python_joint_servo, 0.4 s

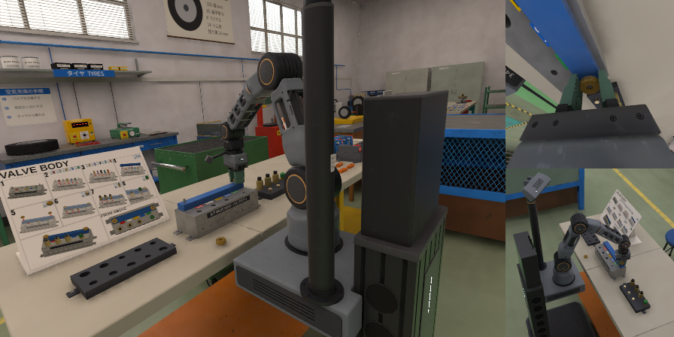R joints 14 14 113 0 53 -89, 451 -95 961, 0 0 -100, 97 -25 0, 29. Torso joints 465. Base. Camera -322 617 1262, 67 -70 -24, -73 -68 -7
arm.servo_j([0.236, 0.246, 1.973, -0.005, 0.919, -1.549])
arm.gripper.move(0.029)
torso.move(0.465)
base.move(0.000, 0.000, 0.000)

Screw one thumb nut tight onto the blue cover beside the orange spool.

arm.servo_j([0.237, 0.245, 1.975, 0.005, 0.915, -0.595])
arm.gripper.move(0.000)
